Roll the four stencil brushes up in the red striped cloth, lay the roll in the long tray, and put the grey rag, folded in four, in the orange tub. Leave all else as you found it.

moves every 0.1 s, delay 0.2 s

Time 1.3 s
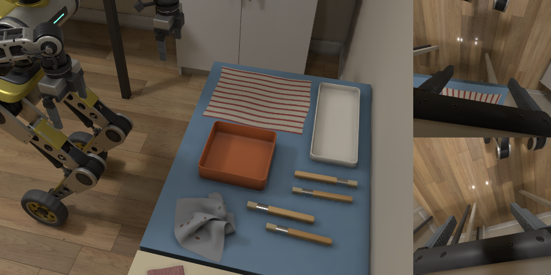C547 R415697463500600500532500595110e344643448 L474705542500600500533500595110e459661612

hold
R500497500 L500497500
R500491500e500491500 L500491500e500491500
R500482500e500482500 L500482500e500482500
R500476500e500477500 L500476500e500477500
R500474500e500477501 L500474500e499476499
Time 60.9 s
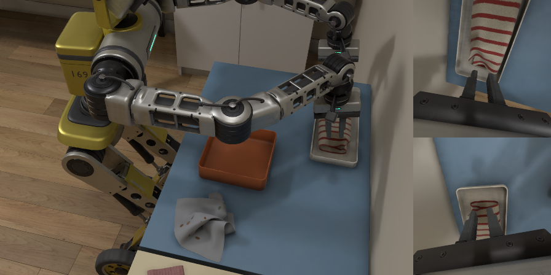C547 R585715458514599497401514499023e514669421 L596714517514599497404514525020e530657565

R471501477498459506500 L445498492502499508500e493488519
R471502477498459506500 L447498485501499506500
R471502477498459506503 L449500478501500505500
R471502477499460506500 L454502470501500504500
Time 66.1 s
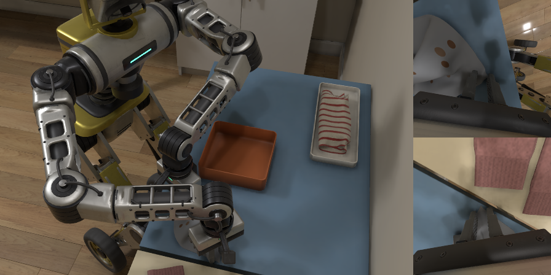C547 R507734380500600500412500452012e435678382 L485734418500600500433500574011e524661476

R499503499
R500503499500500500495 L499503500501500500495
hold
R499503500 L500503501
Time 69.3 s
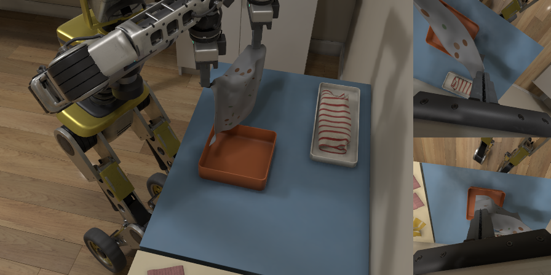C547 R502666458500600499496501600002e449620410 L535666494499600500498500600002e547639560

hold
hold
hold
R500500500
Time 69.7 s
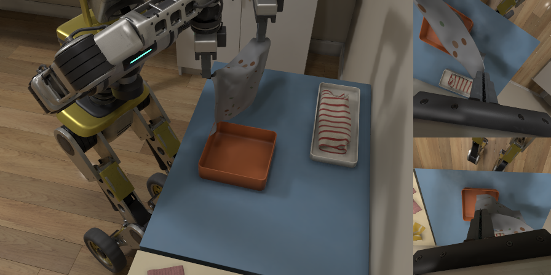C547 R502666461500600500499500600002e450619411 L537666497500600500499500600002e547639562

hold
hold
B500500504
B500500515
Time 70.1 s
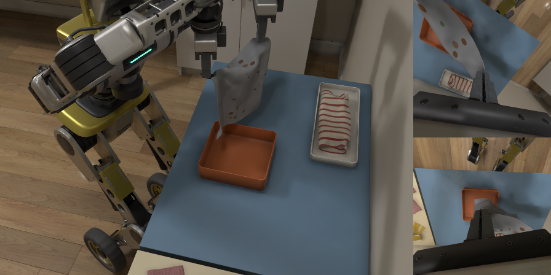C547 R502666461500600500499500600002e450619412 L537666497500600500498500600002e547639562

B500500531
L500500501 B500500545
R500500501 B500500557
R500500501 B500500566
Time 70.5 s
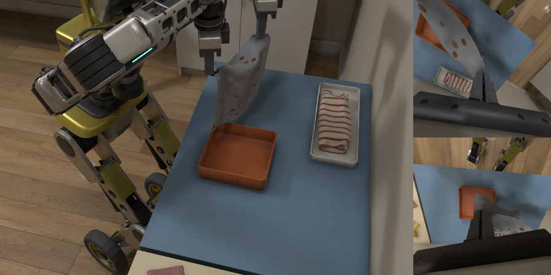C547 R505666466500600500490500600002e457619413 L537666504500600500490500600002e542639571

L500500501 B500500572
B500500573
B500500572
R500500500 B500500567
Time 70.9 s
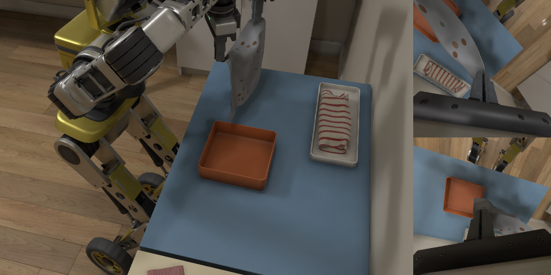C547 R511666481500600500470500596002e475619419 L535666525499600500470500596002e526639591

B500500559
B500500548
L500500499 B500500535
R500500499 B500500520
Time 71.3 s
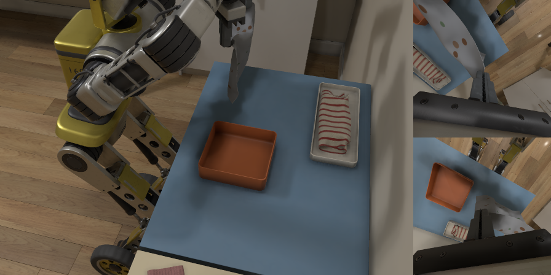C547 R514666494500600500454500589002e490619427 L529666542500600500454500589002e509639605

hold
L500500499
hold
hold
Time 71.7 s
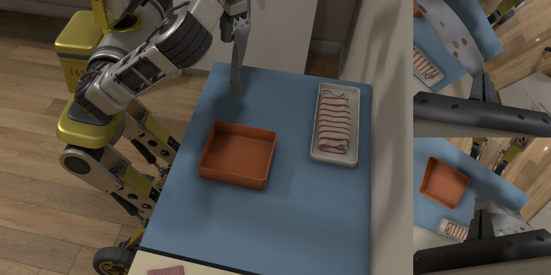C547 R514666497500600500451500587002e492619428 L528666544500600500451500587002e506639607

hold
hold
hold
R500517499 L500517500
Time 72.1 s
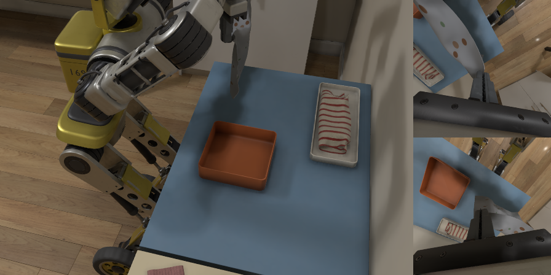C547 R514666497500600500451500587002e492619428 L528666544499600500451500587002e506639607

R502534498 L502534499
R509544496 L510545497
R518545494e513517496 L519546495
R529542491 L529542492
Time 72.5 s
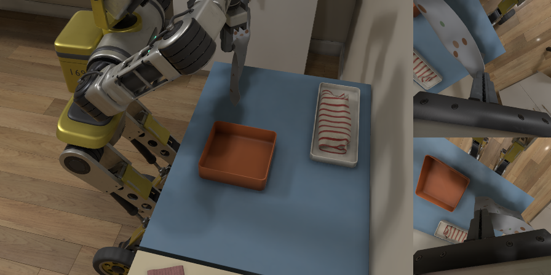C547 R516678496500600500451500587002e496624426 L529678544499600500451500587002e507644609

R537536489500500500500 L537536489e515507489
R541533488 L541532488
R541532488 L542531488
R542531489e513521504 L543531488
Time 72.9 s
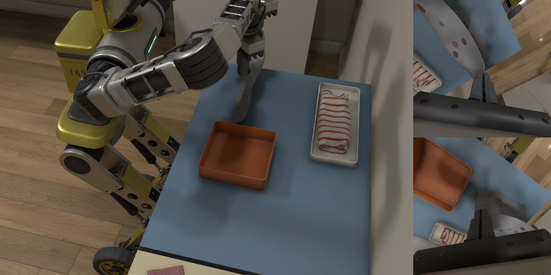C547 R530694491499600500451500587002e502633425 L544694540499600500451499587002e513649604

R542531488e512520506 L543531488
R539529488 L540529489
R534525490 L535525490
R521515494 L521514493
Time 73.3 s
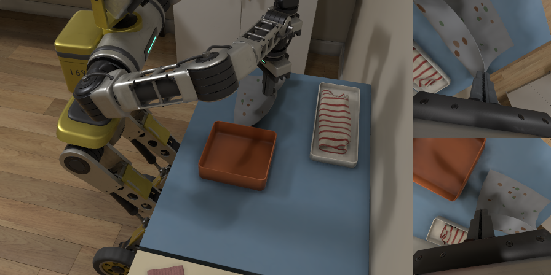C547 R548707487499600500451499587002e507642428 L561707535499600500451499587002e522653595

L508504497
hold
L500499500500500499500
hold
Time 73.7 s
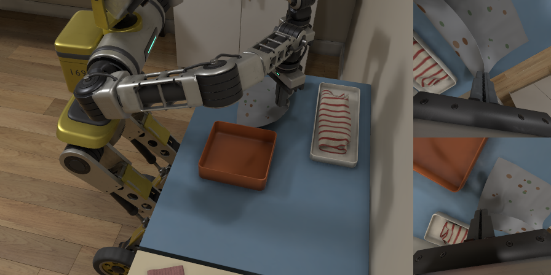C547 R553711485500600500451500587002e509646429 L567711533499600500451500587002e525655592

hold
R494502503500496500500 L485502505500496500500
R486505505500491500500 L470505509500491500500
R480510507500489500500 L462510512500489500500
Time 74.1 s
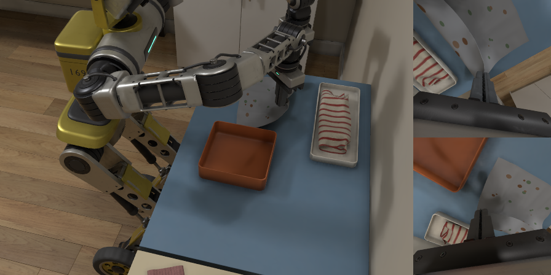C547 R552711485500600500449500586002e509646429 L564711534500600500449500586002e524655593

R478515508500489500500 L461515512500489501500
R477522508500492500500e500503498 L464522511500492501500e485506521
R477527508500496500500e501505499 L469527509500496501500
R479530507e503508501 L477530507
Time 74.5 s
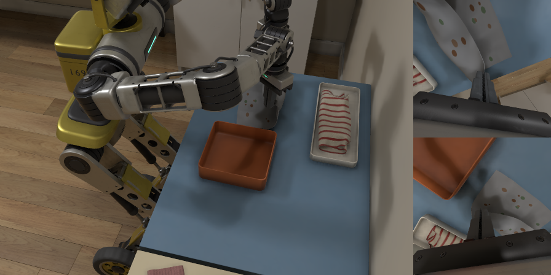C547 R543718489500600500437500578002e509647427 L548718539500600500437500578002e517657603

R483531505e504511502 L483531506
R489528503e504511503 L489528503
R494522502500500500522 L493523501500500500522
R497512501 L497512500
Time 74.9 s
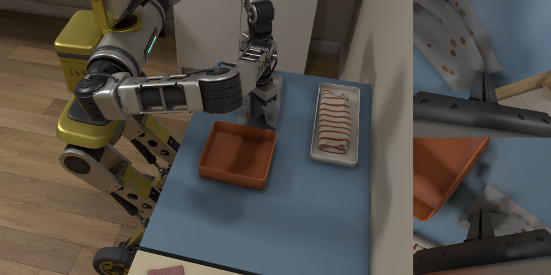C547 R536730491500600500436500577002e510651428 L541730541500600500436500577002e515661607

hold
R500499500 L500498500
R500496500500501501500 L501495501
R500485506500505504500 L501484502
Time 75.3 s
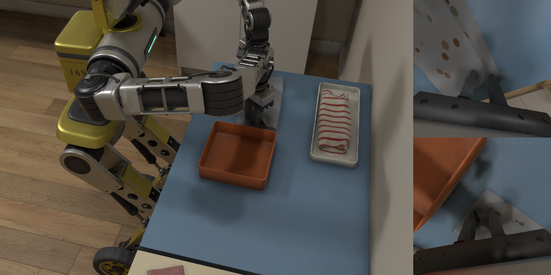C547 R535733491500600500436500577024e511652428 L540733541500600500436500577024e515663607

R500476513500512507507 L502473504
R499479523500521511500 L506468515500500500503
R499488531498528515505 L512468527500499500505
R498494535496530518500e508511542 L516472534
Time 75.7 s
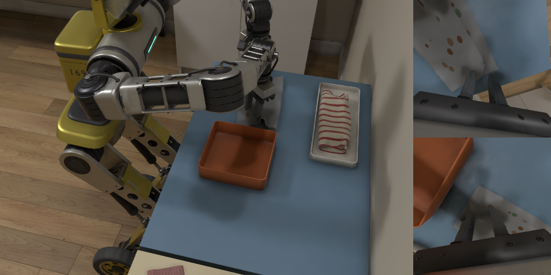C547 R535726496491600501451495587031e511651433 L541723544500600500436500577027e512660609

R497495535495530518505e506513543 L517475537500500500500
R498495533493529517500e503515543 L517476538
R498496530492526516500e500517541 L517477538500500500505
R499497519495516510500e499511526 L515479535
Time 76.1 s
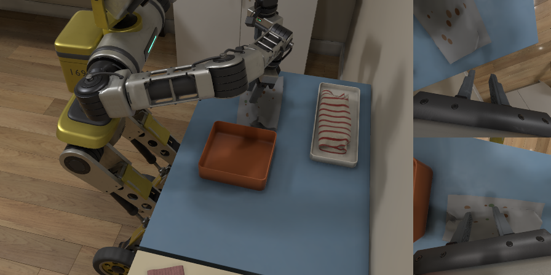C547 R534723511466594503495495600042e514657451 L548712559500600500436500577029e503659616

L513482529
L508489517
hold
R501501500500500500500 L500500501
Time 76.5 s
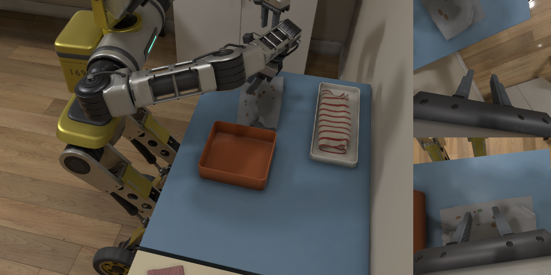C547 R534722516458591504509500600042e513660457 L553705571500600499436501577034e499659619

hold
R500500500
R499502500500501500500
R498513502500504500500
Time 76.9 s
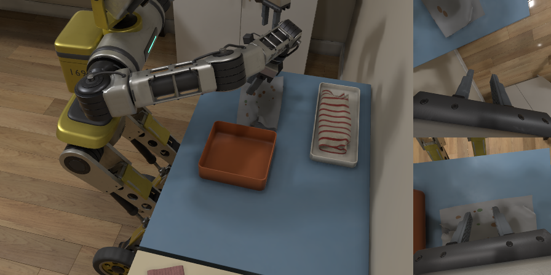C547 R534723516458591504509500600042e513660458 L553705571500600500436500577034e499659619

R497524504500507500500
R497527504500506500500
R498523502500503500500
R499514501
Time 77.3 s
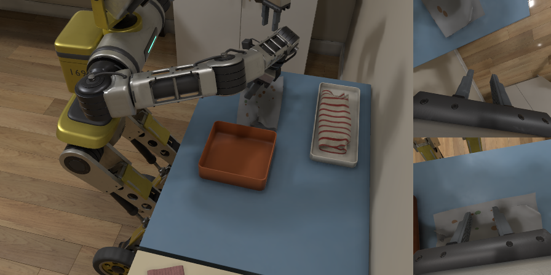C547 R533730517458590507516500599042e514664457 L553705571500600500436500577034e499659619

R500505500500501499492
hold
R500503500500500500490
hold
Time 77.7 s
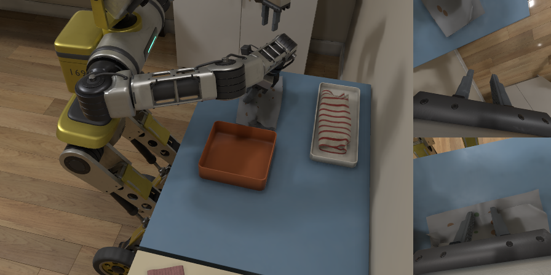C547 R532733517459591508518500598034e514666456 L553705571500600500436500577034e499659619

R500503500500500500492
hold
R499502500500500500492
R500503500
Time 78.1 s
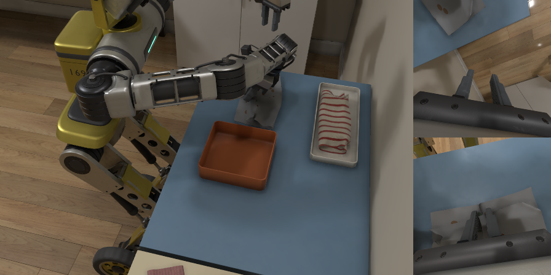C547 R532733517458591508518500598017e514666456 L553705571500600500436500577034e499659619

R500503500500499500495
R500503500500499500495
R499502500500500500495
R499502500500500500495
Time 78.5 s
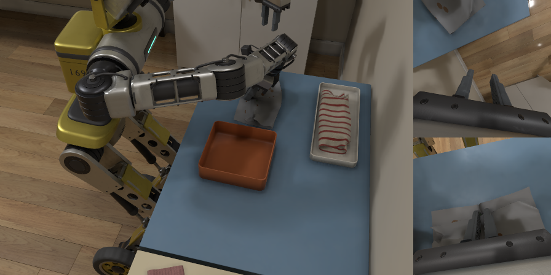C547 R532733517458590508517500598009e514666457 L553705571500600500436500577034e499659619

R499501500500500500495
R499493500e500492501
R500483500
R500476501
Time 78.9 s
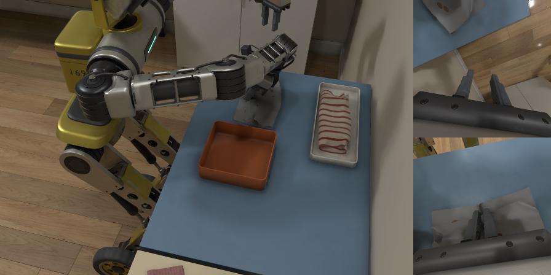C547 R532732517458590508518500598009e514665456 L553705571500600500436500577034e499659619

R500477500
R500486500
hold
hold
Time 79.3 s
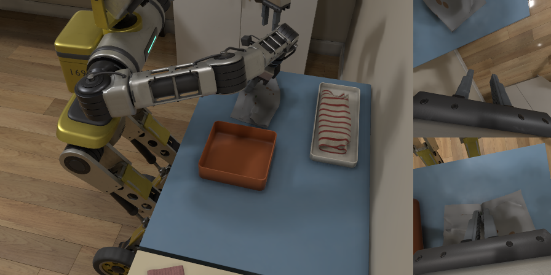C547 R532724517458591508518500598009e514660456 L553705571500600500436500577034e499659619

hold
hold
R501486500499500493500
R501471499498500486500
R501461496498502480500e490453482
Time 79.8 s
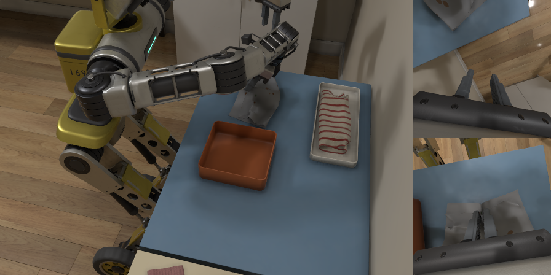C547 R532722517461592507517500598009e514658455 L553705571500600500436500577034e499659619

R499460494499503478500e484448478
R497462490501505477500
R495466488503506478500
R493471486505506479500
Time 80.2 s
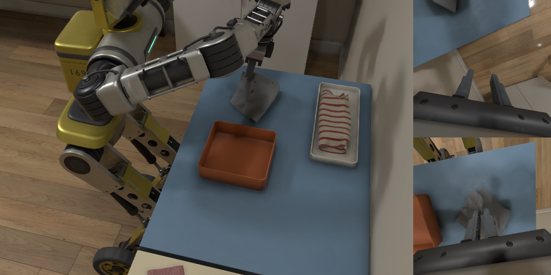C547 R532706515492599507521495598009e508638446 L553705571500600500436500577034e499659619

R493477487505505482500
R495487491503503490500
hold
hold
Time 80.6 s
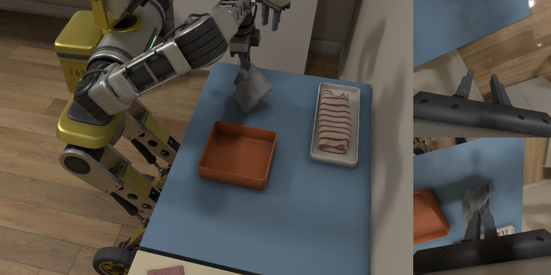C547 R530696510518598513525483595009e499625435 L553705571500600500436500577034e499659619

hold
R500500500500500500500
R500500500
hold
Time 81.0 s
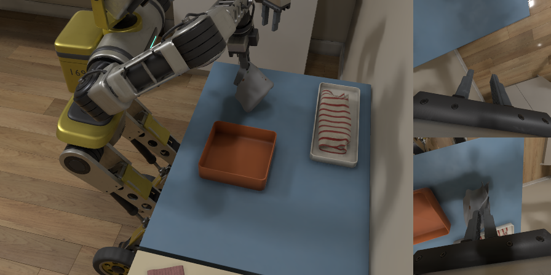C547 R530696510518598513525483595009e499625435 L553705571500600500436500577034e499659619

hold
hold
hold
hold
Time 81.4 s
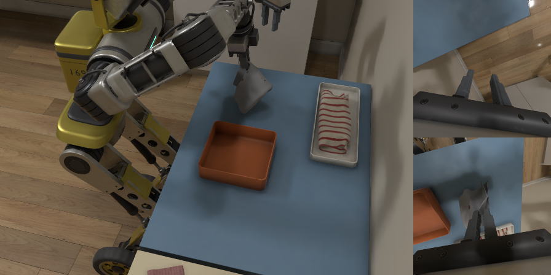C547 R530696510518598513525483595009e499625435 L553705571500600500436500577034e499659619

hold
hold
hold
hold
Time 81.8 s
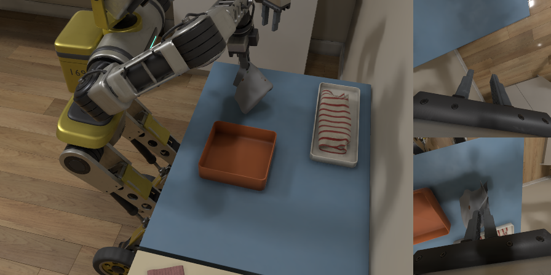C547 R530696510518598513525483595009e499625435 L553705571500600500436500577034e499659619

hold
hold
hold
hold
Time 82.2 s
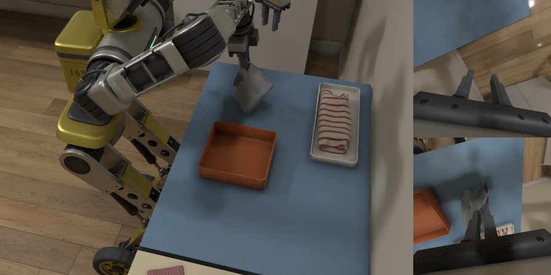C547 R530696510518598513525483595009e499625435 L553705571500600500436500577034e499659619

hold
hold
hold
hold
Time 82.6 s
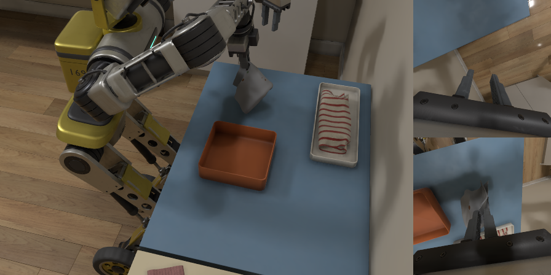C547 R530696510518598513525483595009e499625435 L553705571500600500436500577034e499659619

hold
hold
hold
hold
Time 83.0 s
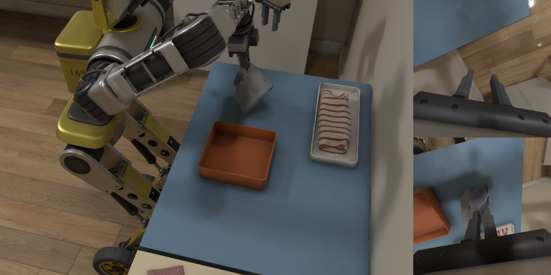C547 R530696510518598513525483595009e499625435 L553705571500600500436500577034e499659619

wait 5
R499501498501500499500
R496508485505500498500e494499479
R493515470509500497500
R490519461511499497500
R488521459512499497500
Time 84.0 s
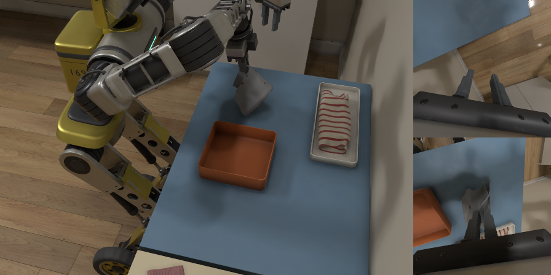C547 R528699503520596519525476594009e497625427 L553705572500600500436500577034e499659619

R488521459512499497500e478518444
R488520459511499497500e473520447
R488518461508499498500
R489516462506500499500
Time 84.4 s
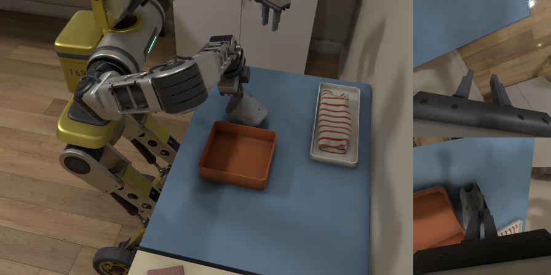C547 R523708486524590536522459588009e488633402 L553705571500600500436500577034e499659619

R489513463503500499500
R489511464
R490510466500500500500
R491510468e467525475
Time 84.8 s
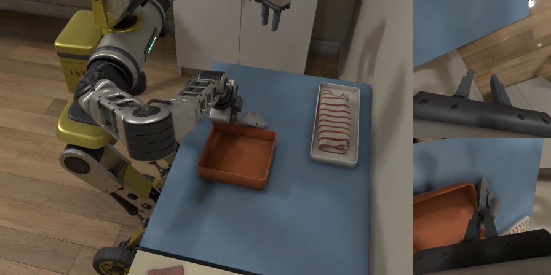C547 R518714470526587542520453586009e474643386 L553705571500600500436500577034e499659619

R492511469e468526479
R492512470e469525484
R492513472499500501500e470524486
R493514475498500502500e478522491
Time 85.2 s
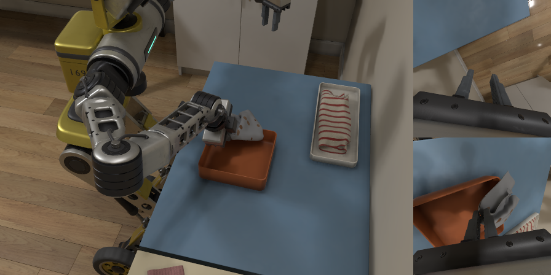C547 R515718457526587542520453586009e460654376 L553705571500600500436500577034e499659619

R495517479496500505500e491511496
R496521482494499508500e503504500
R496523487492499511500e516502503
R497521490491499512500e523500505
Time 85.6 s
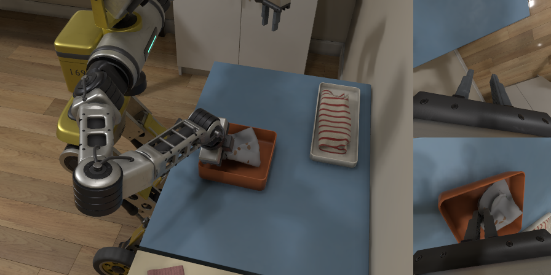C547 R512726447519591538523458588009e455659374 L553705571500600500436500577034e499660619

R499513495494499508500
hold
hold
hold
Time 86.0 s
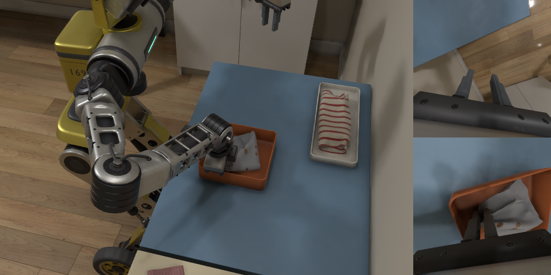C547 R512732445508595530526469591009e462659376 L553705571500600500436500577034e499659619

hold
R500499500500500500513
R500499501
R501499502
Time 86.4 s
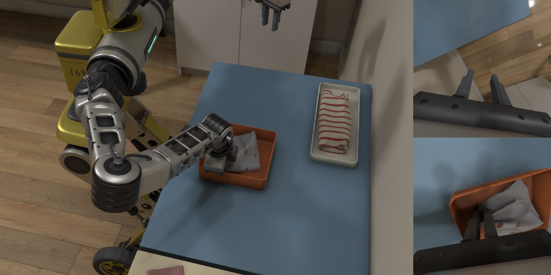C547 R511731445508595530526469591009e462659376 L553705571500600500436500577034e499659619

R501497502
R500487500
R499475497
R499467495
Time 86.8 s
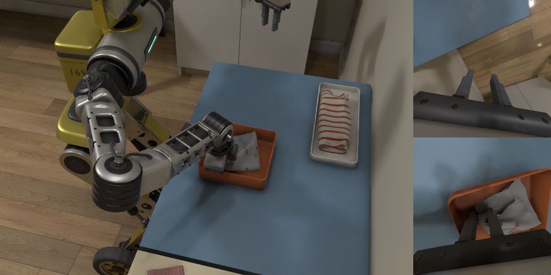C547 R512729445508595530526469591022e462659376 L553705571500600500436500577034e499659619

R499464494498500500506
R500462490494500501500
R501461485491500503507e502480506
R503459481487500504500
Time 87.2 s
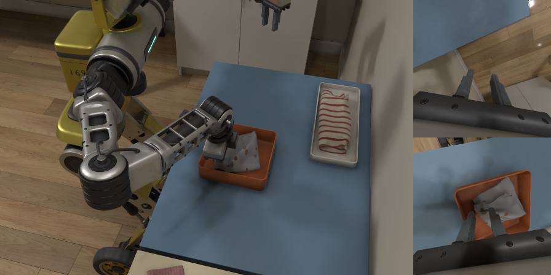C547 R511714442508596526526472593028e458655375 L553705571500600500436500577034e499659619

R503459478485500505505
R503462479485500505500
R503469483487500504500
R502482490492500502500
